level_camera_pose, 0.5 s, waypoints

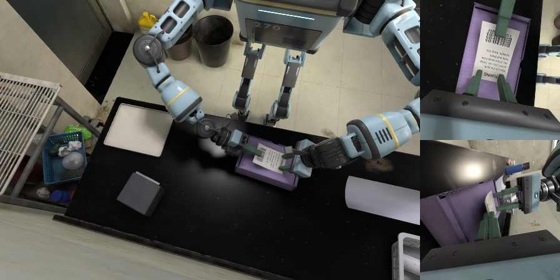R 124 848 294, 88 35 -33, 32 -94 -12, 0. L 214 855 259, -40 90 15, 35 0 94, 35. Base. Camera 941, -5 92 38, 100 5 0
R531712323588535467532406488000 L554714315460590515535500594035 B500500500

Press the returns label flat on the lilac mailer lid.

L553715315460590514535501594035
